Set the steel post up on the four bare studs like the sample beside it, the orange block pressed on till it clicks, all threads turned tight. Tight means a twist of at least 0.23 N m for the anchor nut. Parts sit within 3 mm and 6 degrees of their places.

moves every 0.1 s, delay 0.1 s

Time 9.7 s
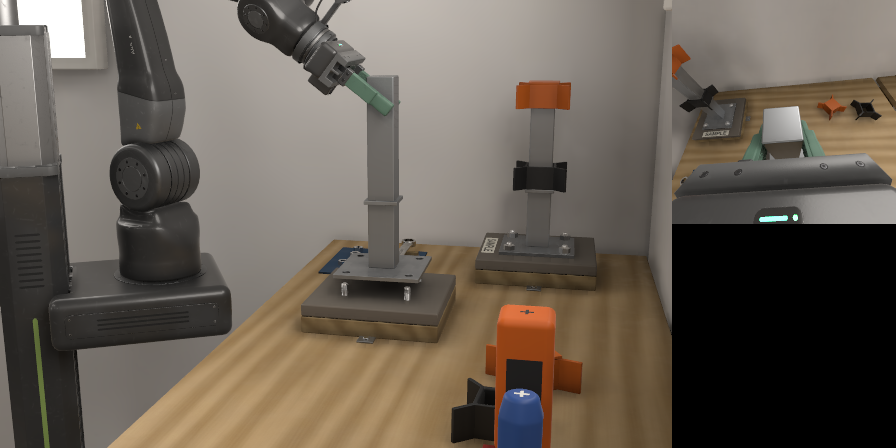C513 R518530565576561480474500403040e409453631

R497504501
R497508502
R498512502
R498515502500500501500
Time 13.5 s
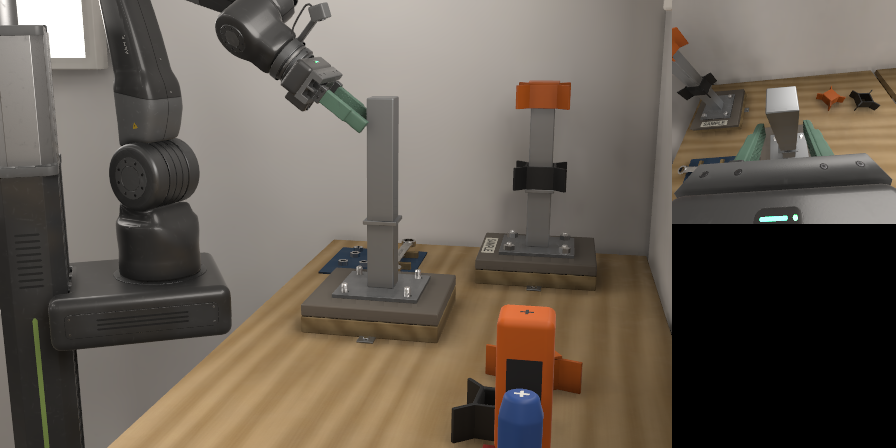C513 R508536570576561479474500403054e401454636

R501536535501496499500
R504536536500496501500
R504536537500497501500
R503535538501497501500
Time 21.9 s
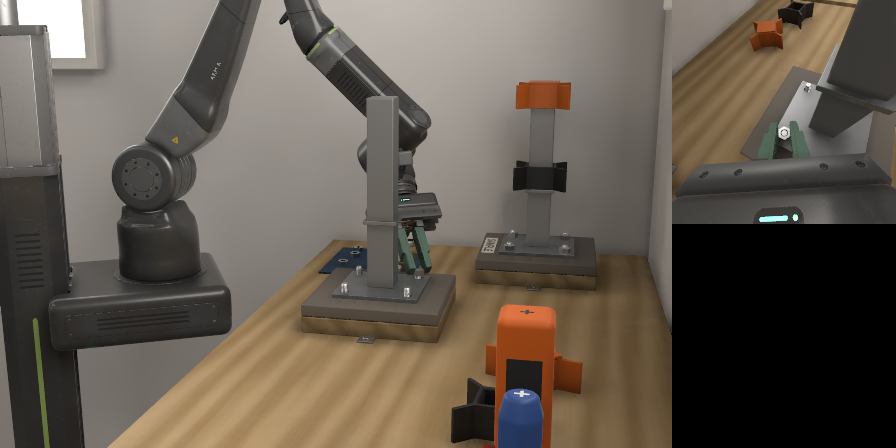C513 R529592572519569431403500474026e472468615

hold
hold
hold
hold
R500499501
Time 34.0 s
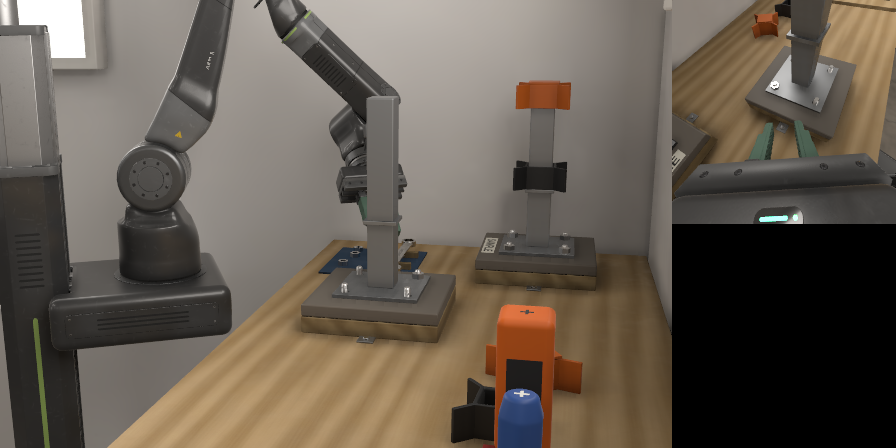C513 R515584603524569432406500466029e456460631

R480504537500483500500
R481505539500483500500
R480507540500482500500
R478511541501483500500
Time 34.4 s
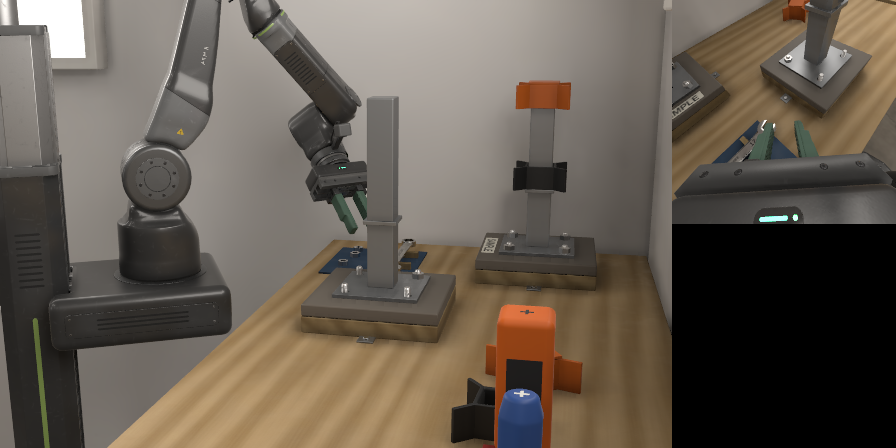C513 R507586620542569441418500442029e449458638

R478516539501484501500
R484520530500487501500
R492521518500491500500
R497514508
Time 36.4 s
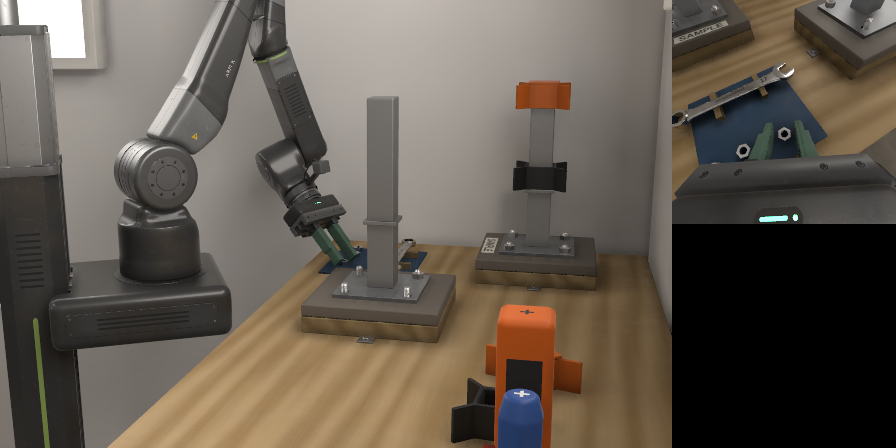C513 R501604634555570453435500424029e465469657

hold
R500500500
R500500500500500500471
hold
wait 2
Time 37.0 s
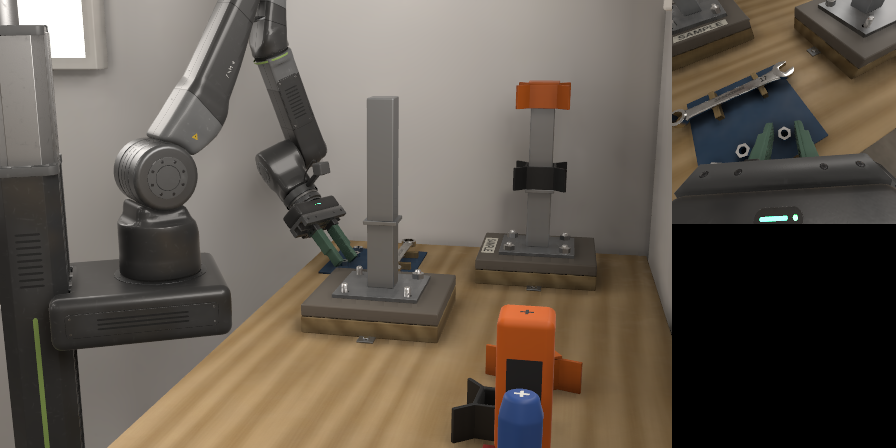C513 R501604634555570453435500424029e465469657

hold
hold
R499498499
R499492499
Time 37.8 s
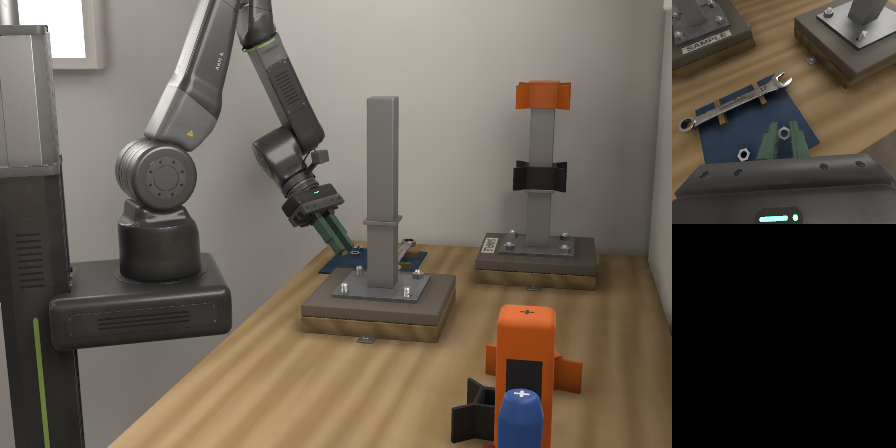C513 R500596628556573461439504421016e452460643

R492481459506492502500
R491485459505491502500
R492488460503491501500
R493489460501491500500
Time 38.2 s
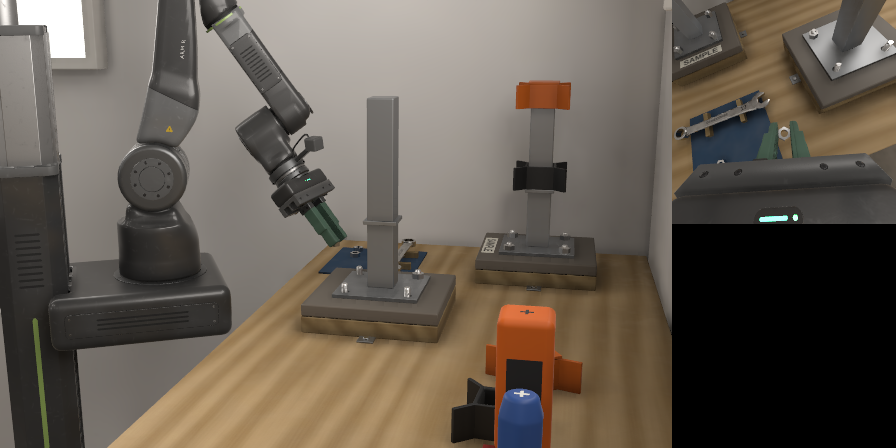C513 R497589610558577475450510414016e433454626

R494489460500490500500
R493490460499489500500
R494492461498488500500
R495494463498487499500
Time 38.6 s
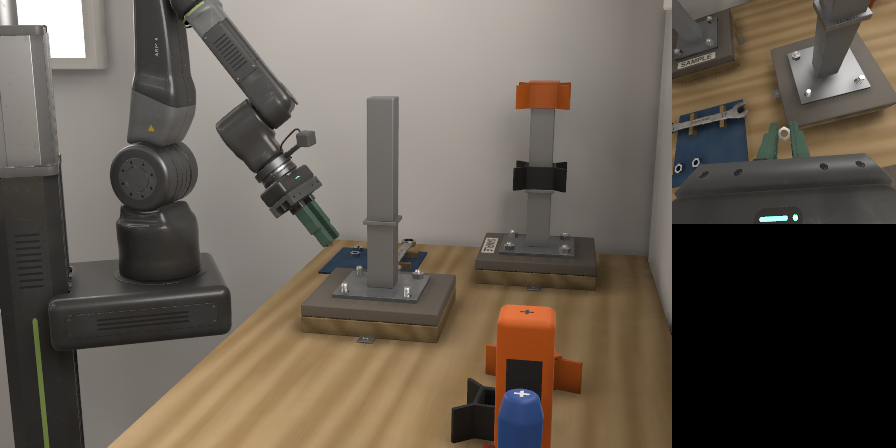C513 R494585593562577485466509406016e426453622

R495494463498486498500
R495494461497484498500
R496494459496483498500
R496495459496482497500
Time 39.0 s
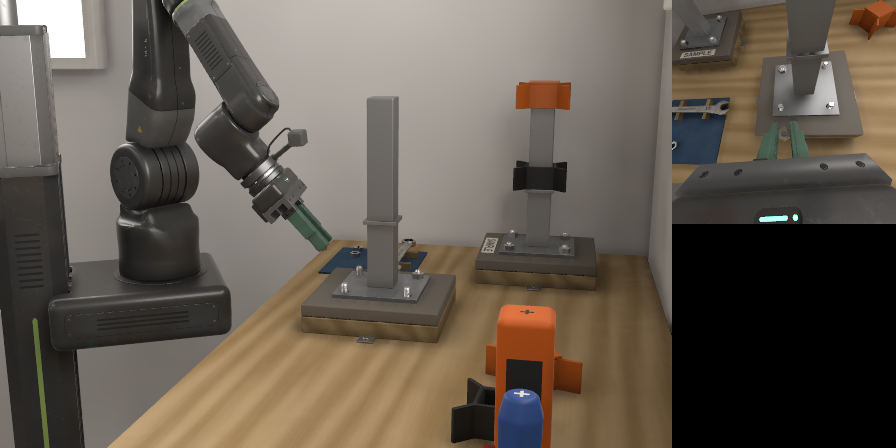C513 R492582576566575497489506401016e429454613

R497497460496482496500
R499499461496482496500
R502503465497483496500
R506507476499486497500
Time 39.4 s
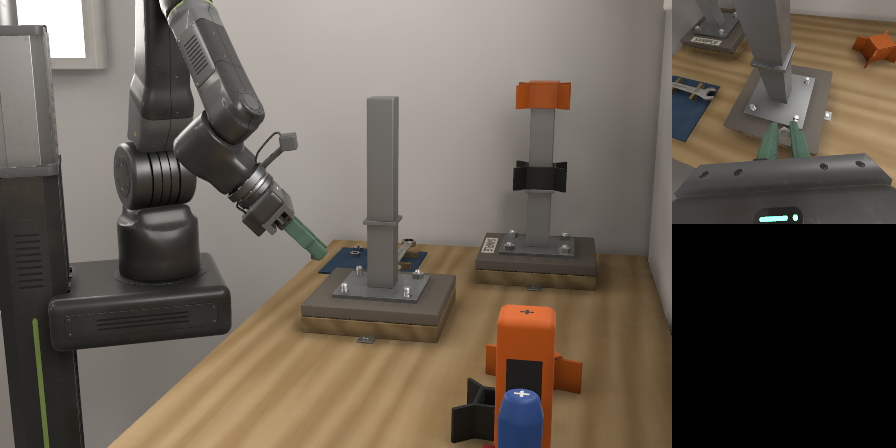C513 R492582558570571512517501401016e435458595

R507508488500490498500
R505504497499495499500
R502501500
hold
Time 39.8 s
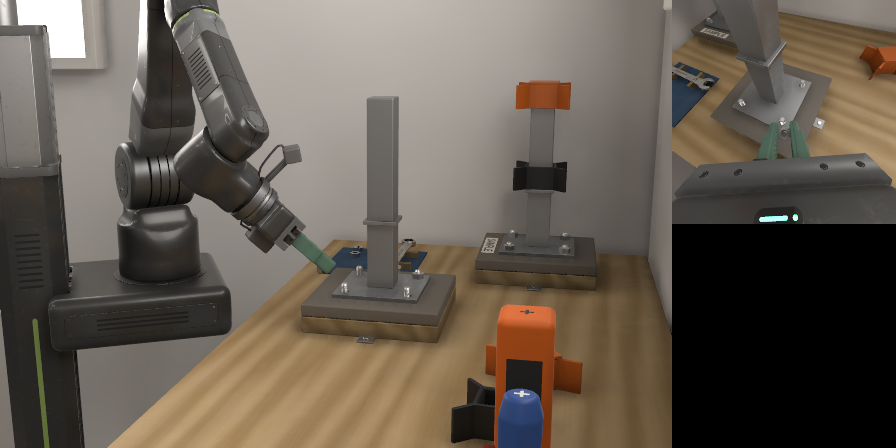C513 R494584555569570519526500404016e438461589

hold
hold
hold
R500499502
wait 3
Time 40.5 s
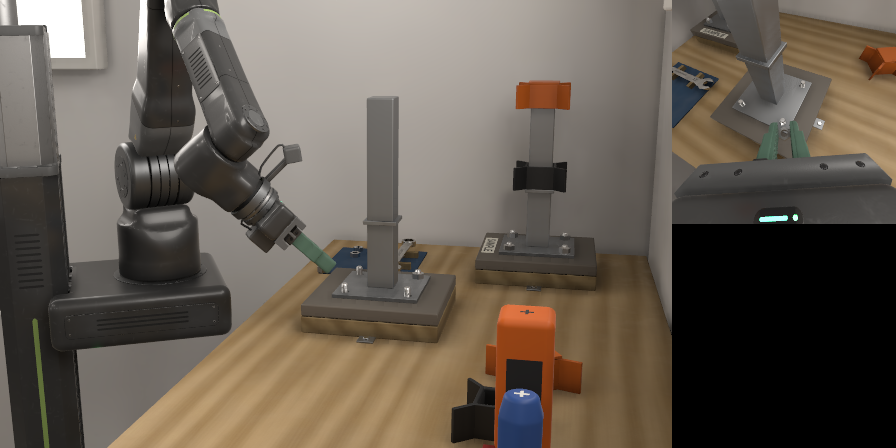C513 R494584555569570518526500403016e438461589

R510501505
R520504508
R519508507
R512511504501500500500
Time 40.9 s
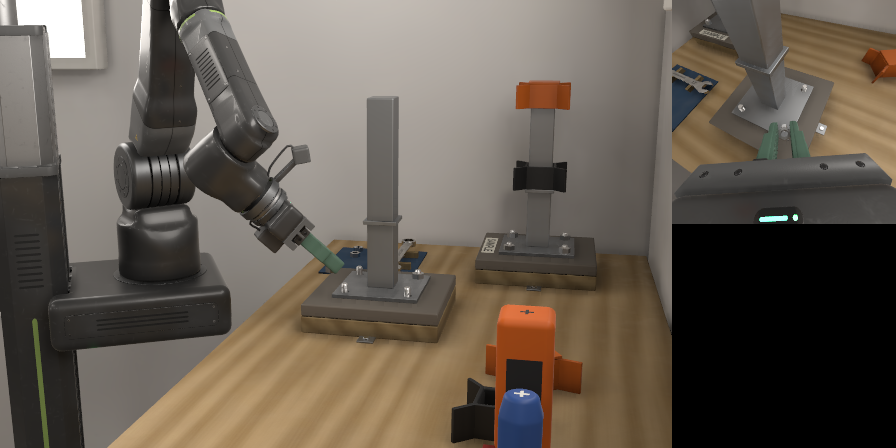C513 R500586557569570519526500403016e441462588

R506511503
R502509502
R499508501
R499508500
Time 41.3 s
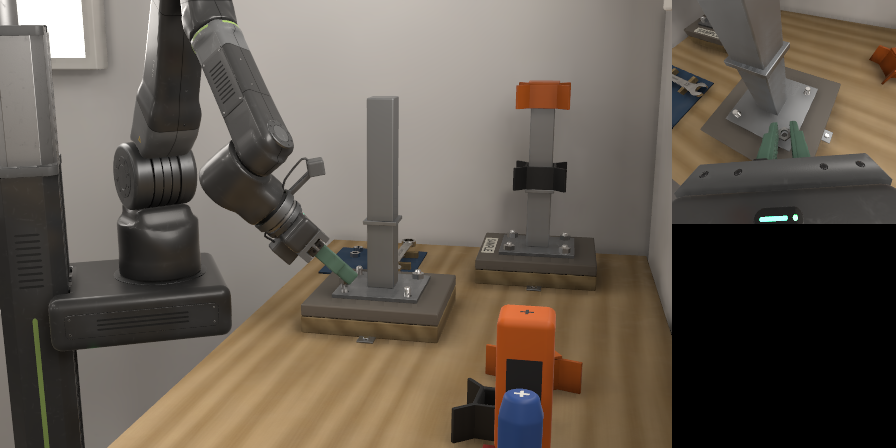C513 R502590558569569519526501403016e444465585

hold
hold
R500501501499500500510
R500501501499500500505
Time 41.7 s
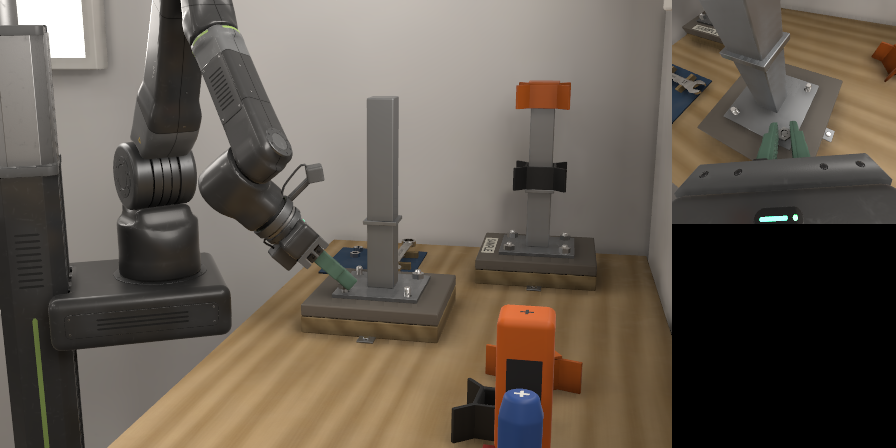C513 R502591558570569519526500404016e445465584

hold
hold
R500500501
hold
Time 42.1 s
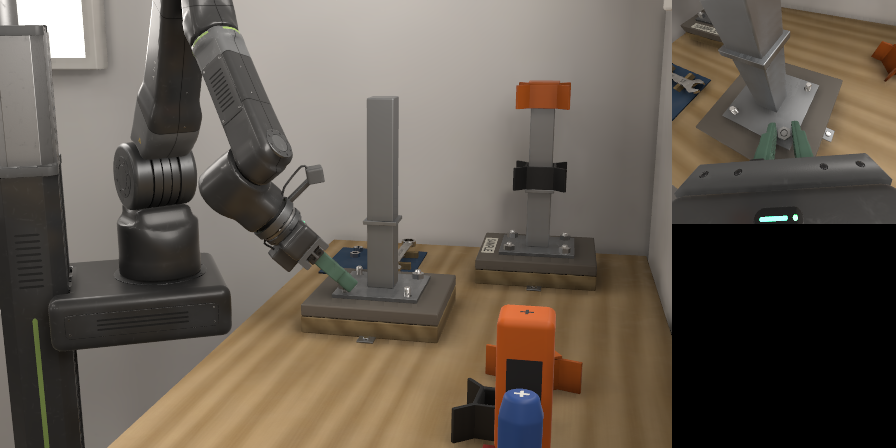C513 R502592558569569519526500404021e445465583

hold
R499500503
R497501504
R489501501
R481501497
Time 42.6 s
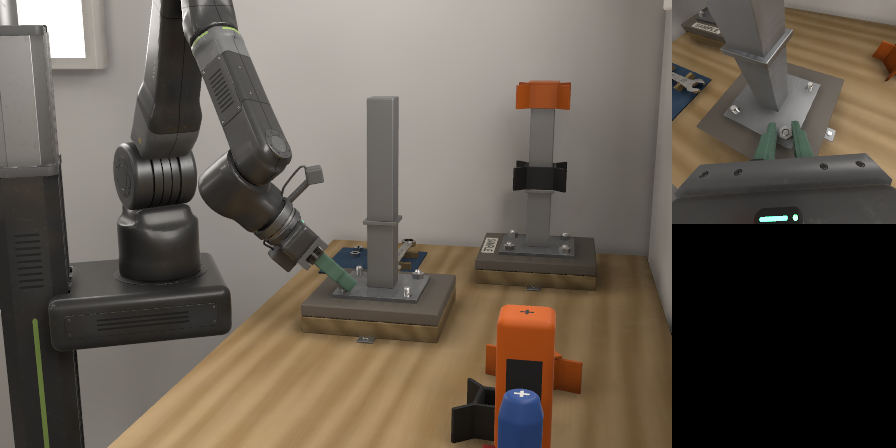C513 R501592558570569519526500403021e444465583

R485500495
R499500495
R521500501
R536500509
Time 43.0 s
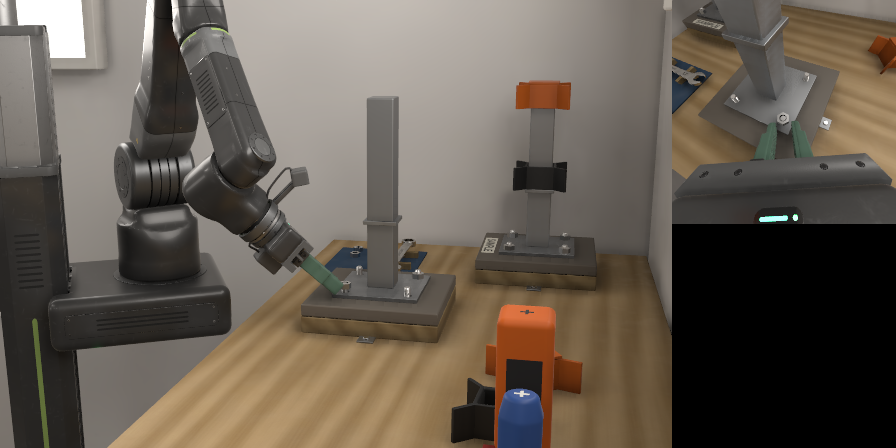C513 R500592557569569520527501404021e444466582

R529500510
R507500508
R479499500
R463499493500500500500
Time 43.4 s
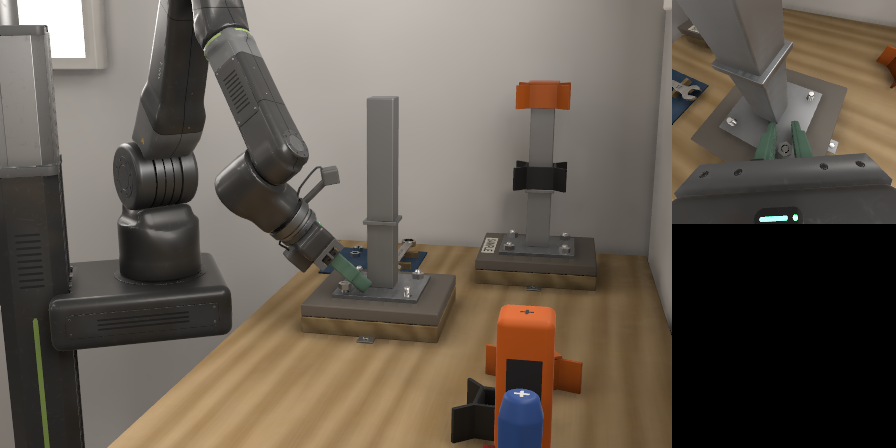C513 R505593560569570519526500404021e446466584

R470500491
R493499494
R521500501
R537500509
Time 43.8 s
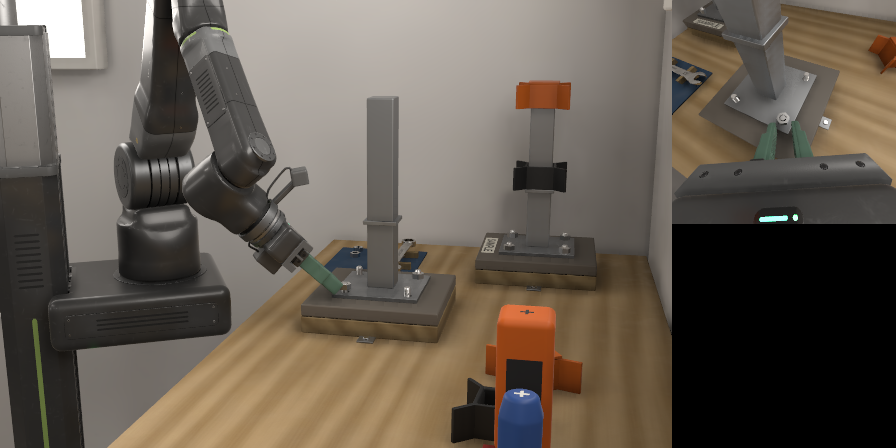C513 R498592556569570519526500404021e445466582

R528500510
R507501508
R479499500
R463499492
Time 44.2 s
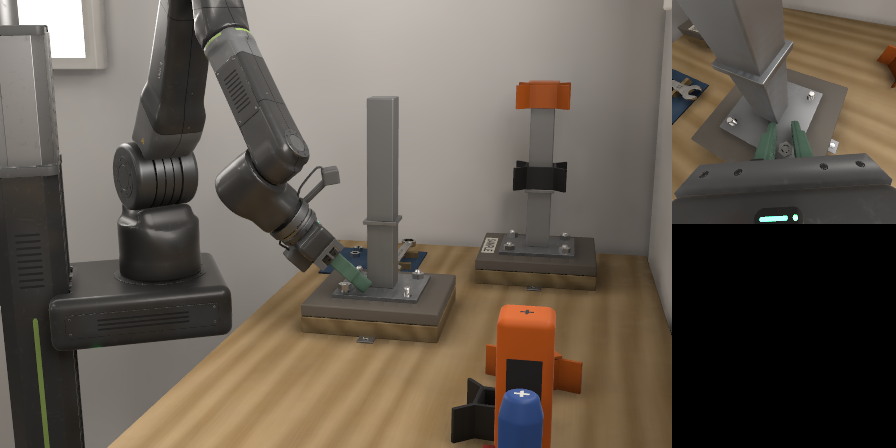C513 R505593560569570519527500404021e446465584

R471500491
R493499494
R521500501
R537500509
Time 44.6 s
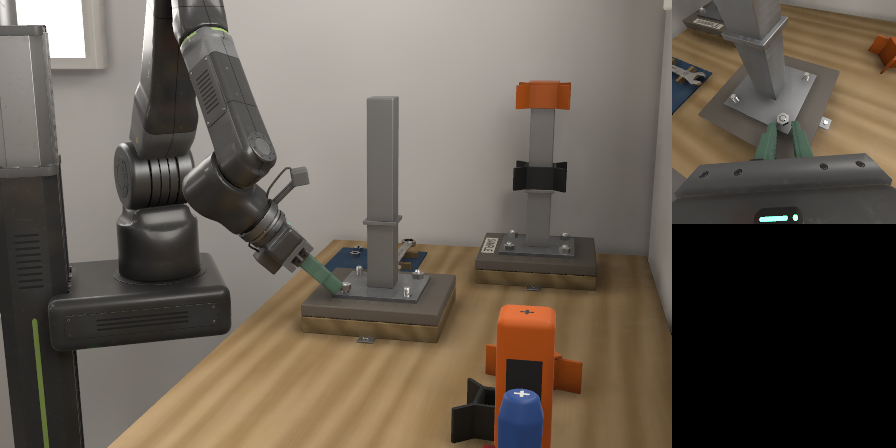C513 R498592556569570519526500404021e445466582

R529500510
R507500507
R479499500
R463499493
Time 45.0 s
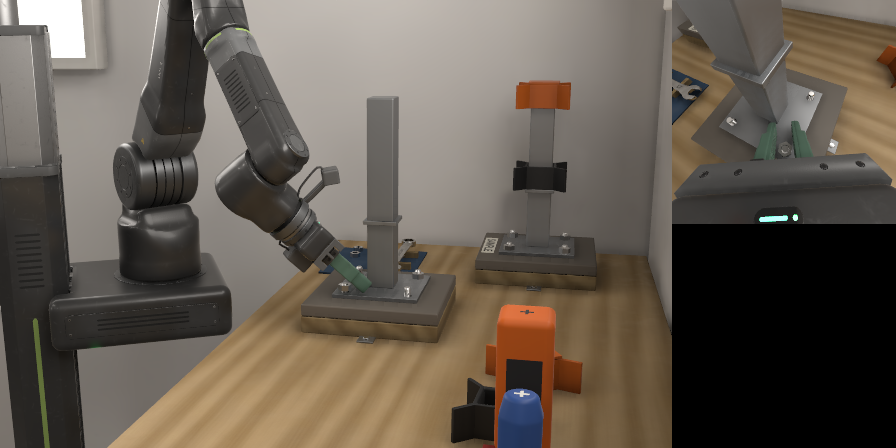C513 R505593560569570519527500404021e446466584

R471500491
R493499494
R521500502
R537500509
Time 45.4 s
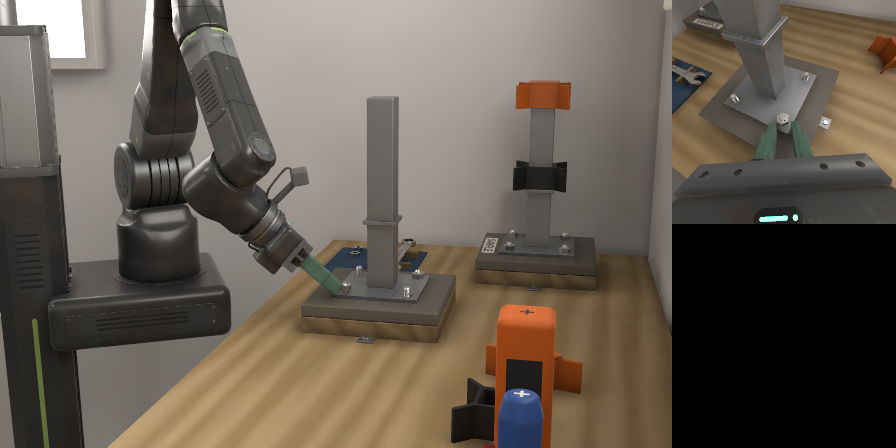C513 R498592556569570519526500404021e445466582

R529500510
R508501507
R479499500
R462498493
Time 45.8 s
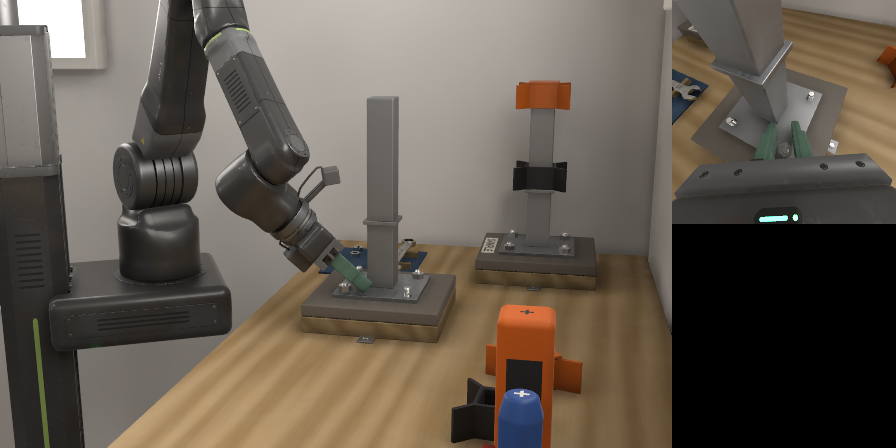C513 R506593560569570519527500404021e446466584

R471500491
R493500494
R521500502
R537500509
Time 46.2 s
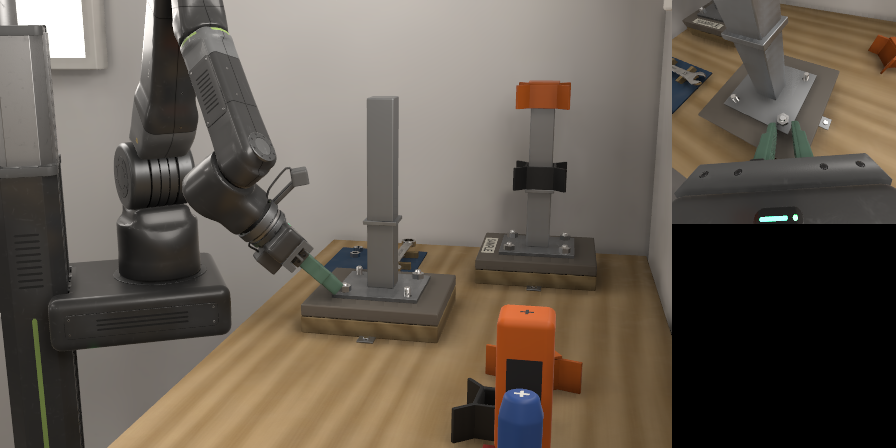C513 R500592557569570520527501404021e444466582

R529500511
R508501508
R479499500
R463499492
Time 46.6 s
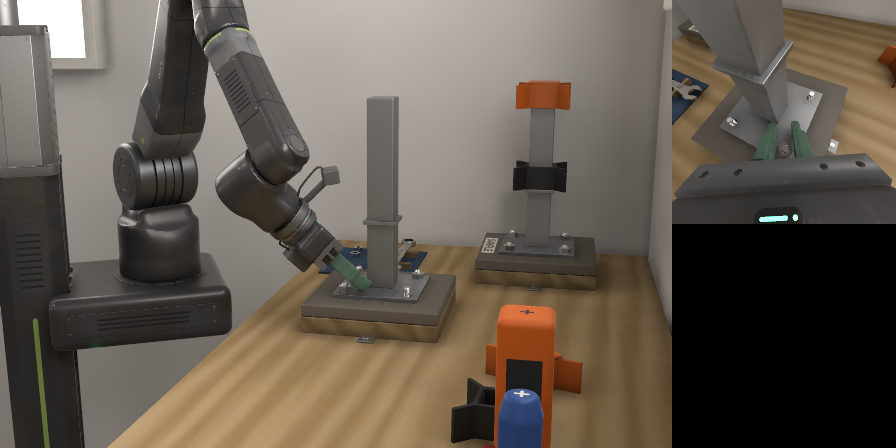C513 R505593560569570519527500404021e446466584

R470500491
R489499493
R500500496
hold
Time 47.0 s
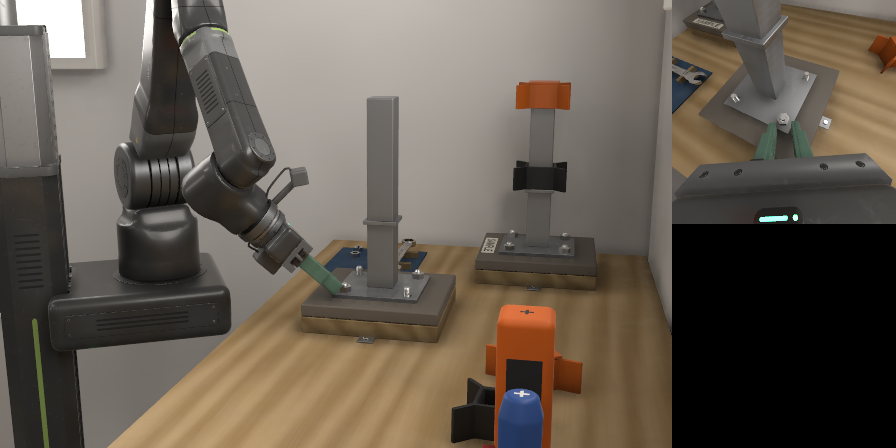C513 R496592556569570519527500404021e443466581

hold
hold
R517499505
R530499509
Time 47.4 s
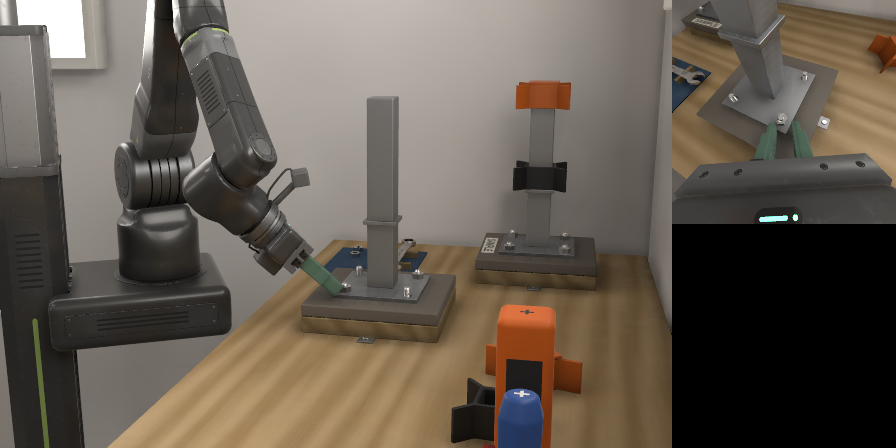C513 R499592556569570519527500404022e444466582

R522500511
R504500508
R483500502
R471499495
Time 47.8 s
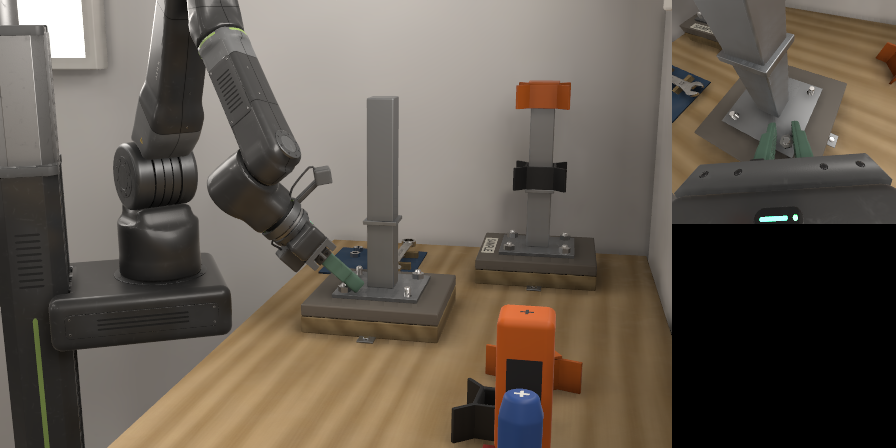C513 R502592559569570519526500404021e445465583

R477500493
R494499494
R516500499
R529500507
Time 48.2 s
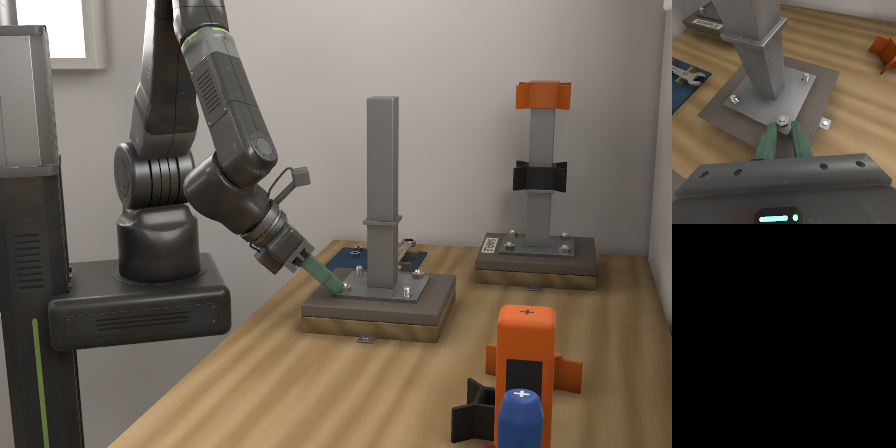C513 R499592556569570519527500404021e444466582

R522500511
R505501508
R483500502
R471499495
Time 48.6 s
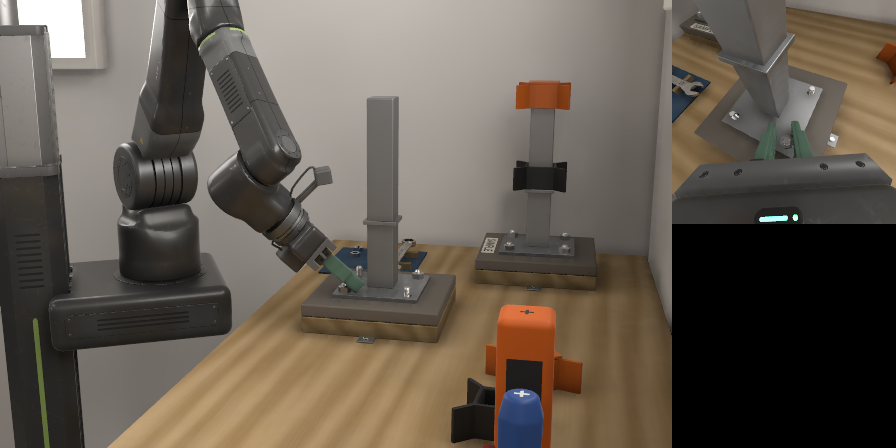C513 R503593559569570519526500404022e446465583

R475500495
R490499497
R509500500
R518501504
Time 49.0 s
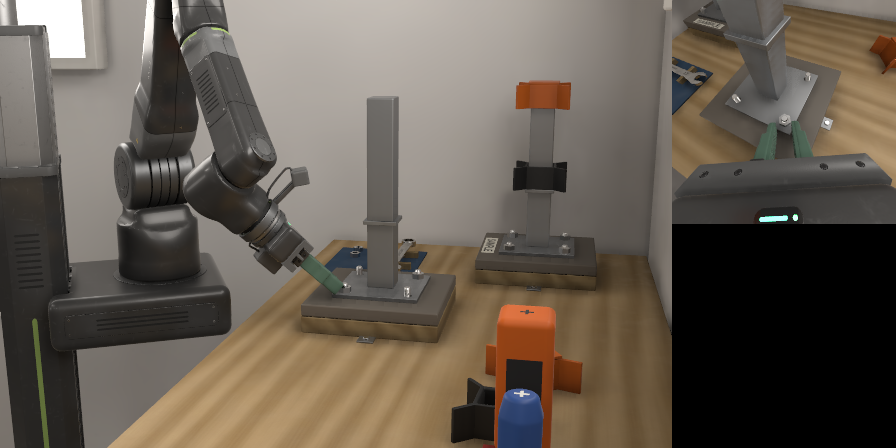C513 R499593557569570519527500404021e444466582

R514501504
hold
R501500501
hold
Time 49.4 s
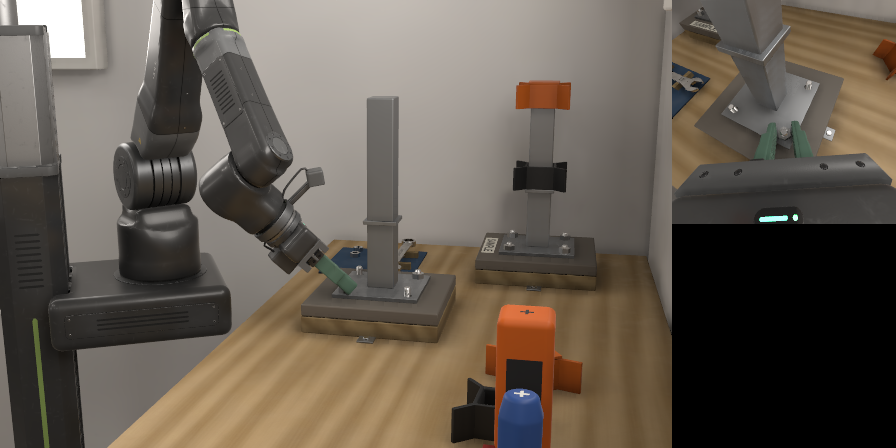C513 R502593558569570519526500404021e446466583

R500499501500500500479
hold
hold
R500500501
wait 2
R500500501500501500500
R500500500500507500500
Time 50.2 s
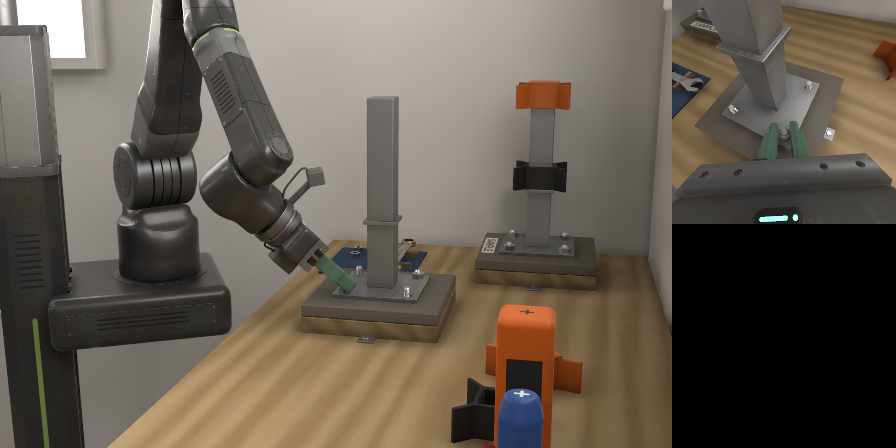C513 R502593558569570519527500404016e446466583

R500500500500513500500
R500500500500516500500
R500500500500516500500
R500500500500516500500
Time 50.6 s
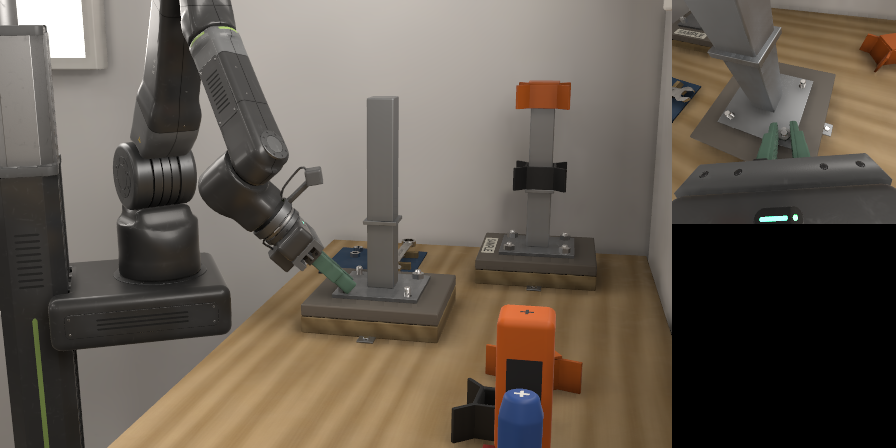C513 R502593558571570507510500400016e444464586

R499500500500516500500
R499500500500511500500
hold
hold
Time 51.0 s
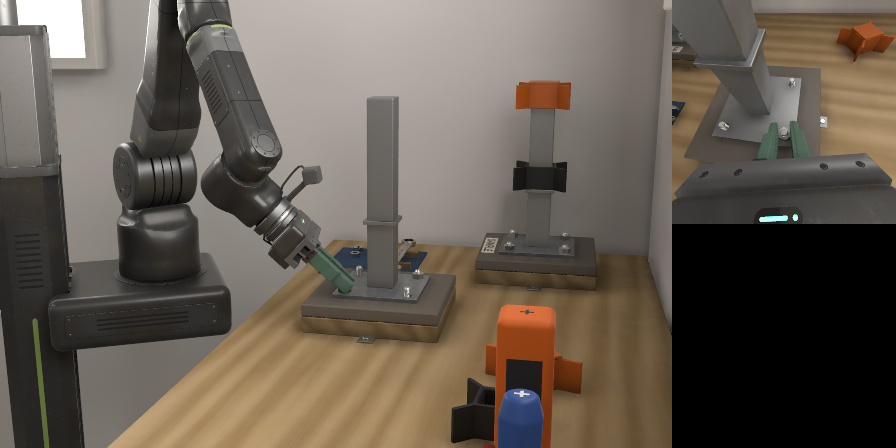C513 R502593557572569496494500400016e443463588

R499500501500503500513
hold
hold
hold
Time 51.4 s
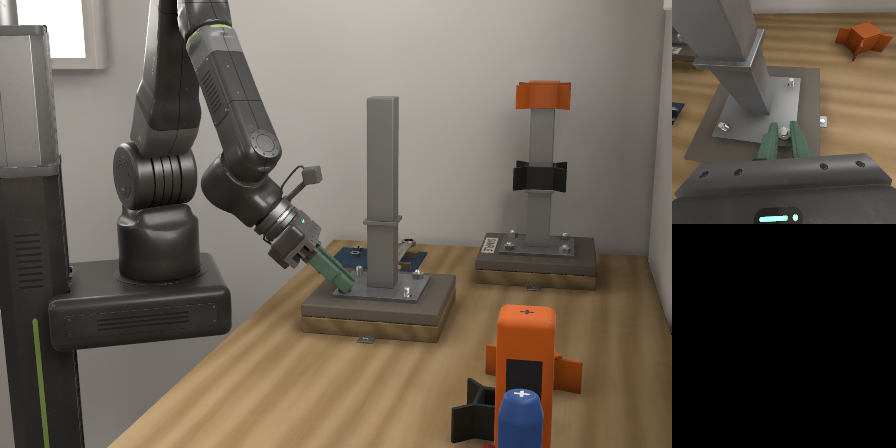C513 R502593557572569495493500400029e443463588

R500498500
R498492501
R495486505500499500500
R493482519500496500500
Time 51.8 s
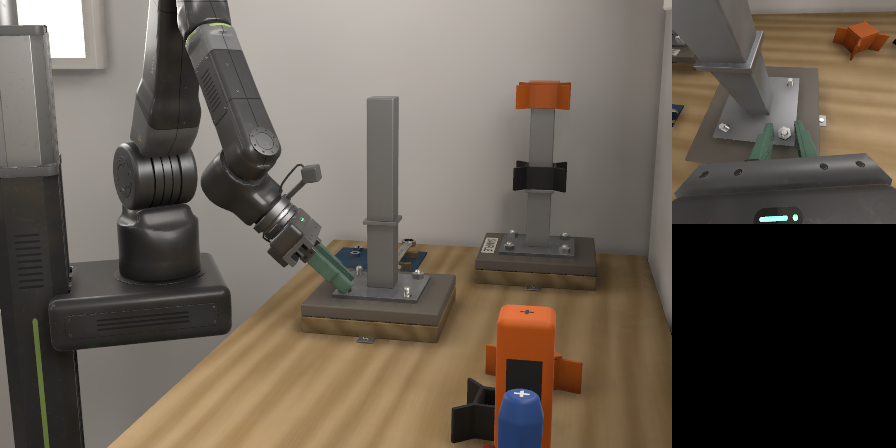C513 R501591558572569494492500400029e441461592

R492483533500493500500
R495487547500490500500
R499492554500488500500
R502496557500487500500
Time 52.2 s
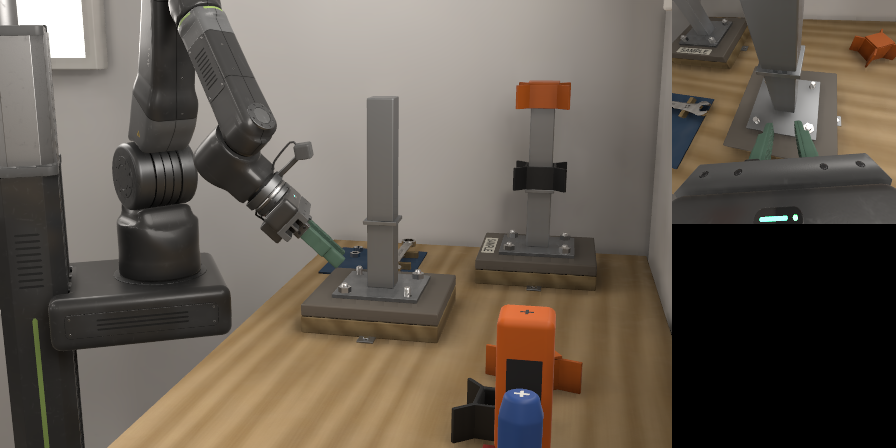C513 R498584573572569503504500400029e435456605

R502498558500486500500
R503499558500485500500
R504500558500484500500
R505502558501483500500
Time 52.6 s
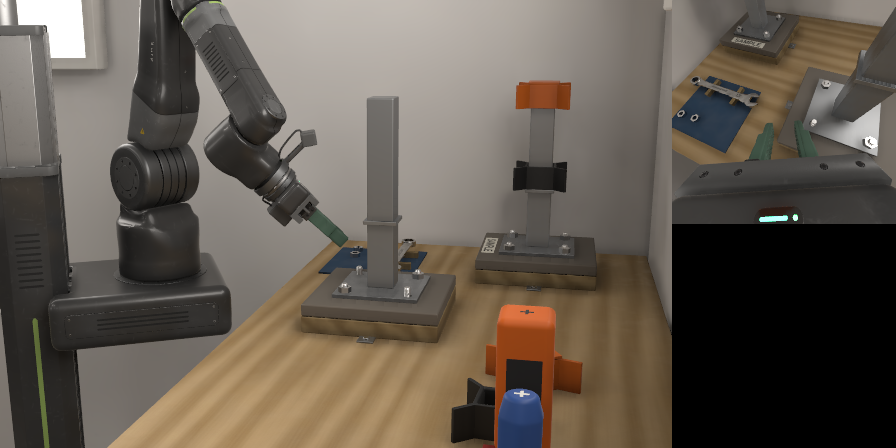C513 R500584602569570520528500404029e434455613

R505503558501483500500
R505505558500484500500
R505506558500484500500
R506507557501485500500
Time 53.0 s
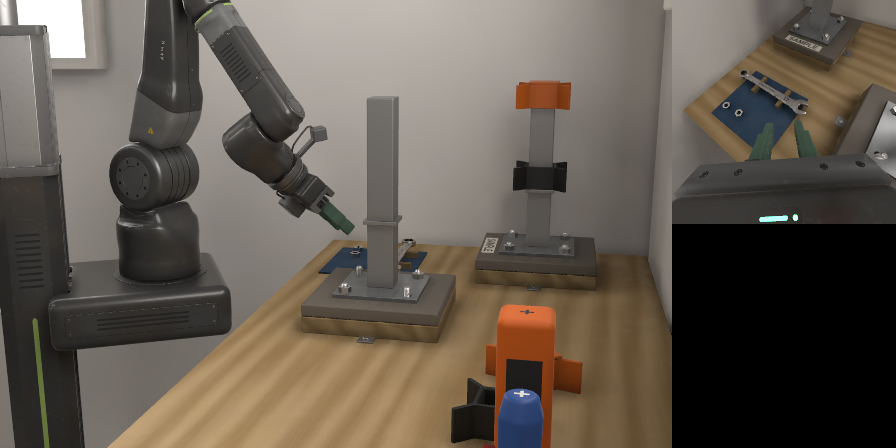C513 R501585624563570534547500412029e438455618

R507508556501485500500
R508511555501486500500
R508514552500488500500
R508517542500491500500
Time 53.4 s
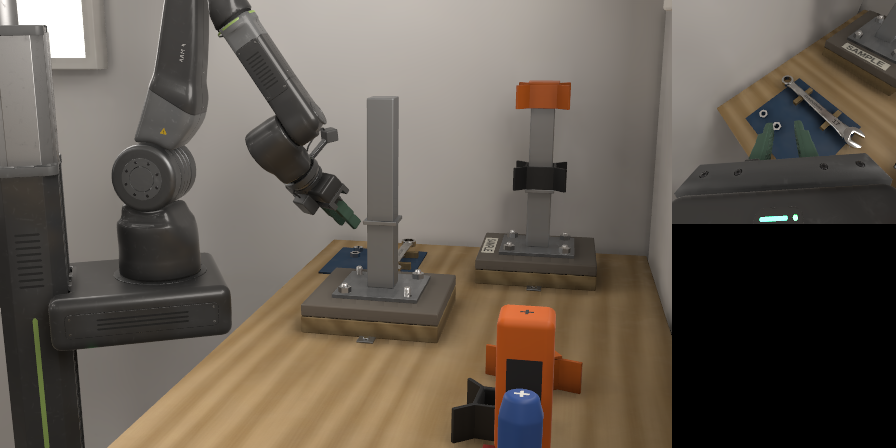C513 R504590648554570546565500424029e450458623

R507517530501493499500
R504511515
R502504504
hold
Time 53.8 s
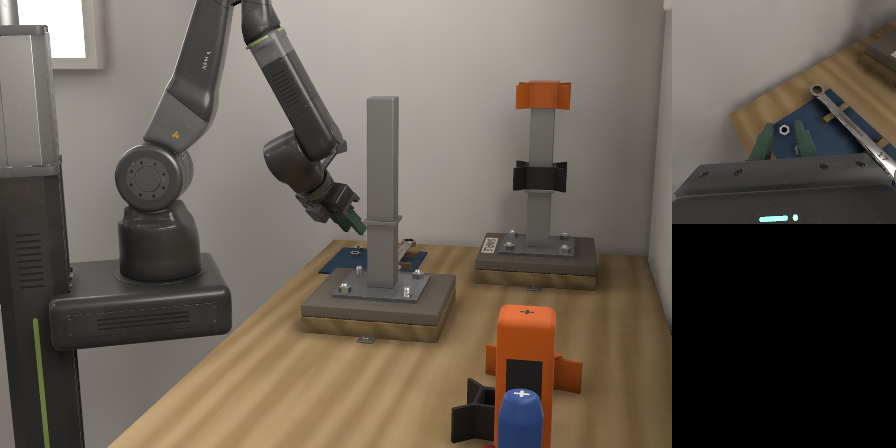C513 R506595658551569551571500429029e460461625

hold
hold
hold
R499500500
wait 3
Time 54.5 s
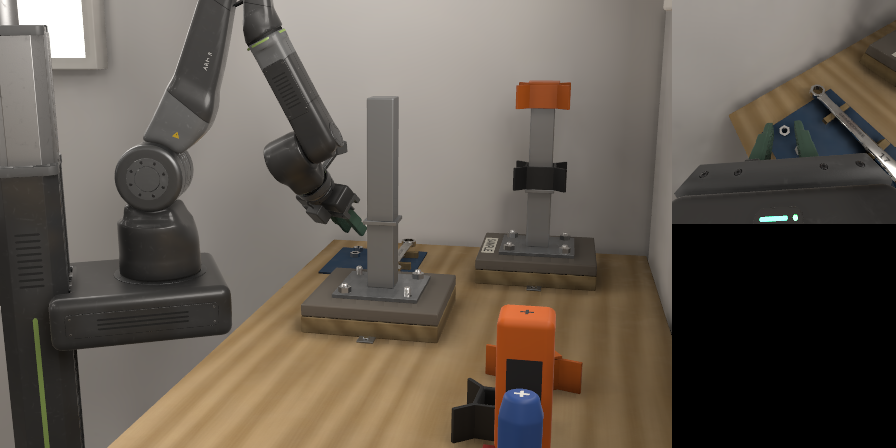C513 R506595658551569551571500429029e461462625

R503510504
R507520508
R506521506
R503515503
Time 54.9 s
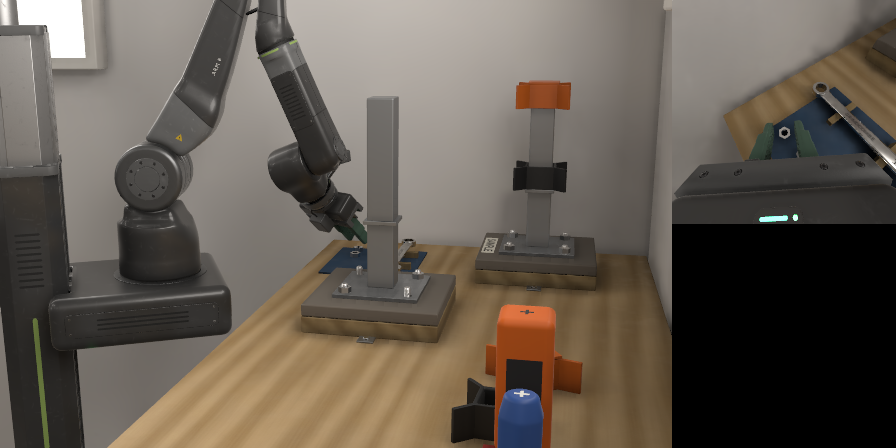C513 R508602661551570551571500429029e471467625

R500508501500500500500
hold
hold
hold
hold
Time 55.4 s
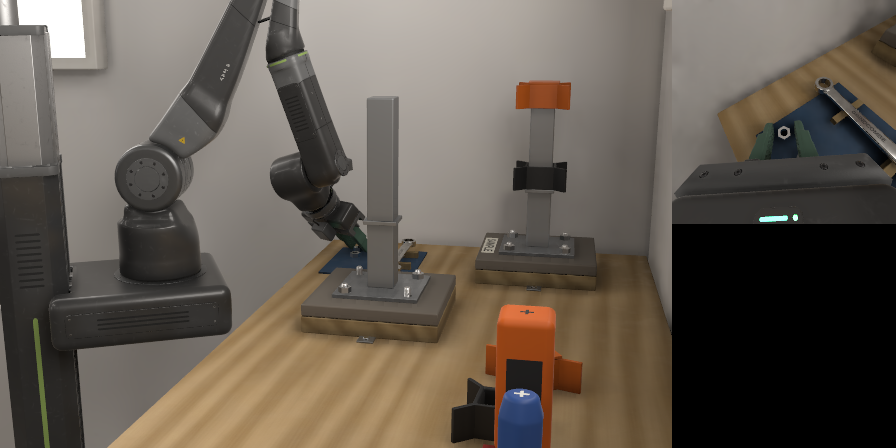C513 R509604661551570551571500429029e475469624

R500500500500500500471
hold
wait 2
R499499500
hold
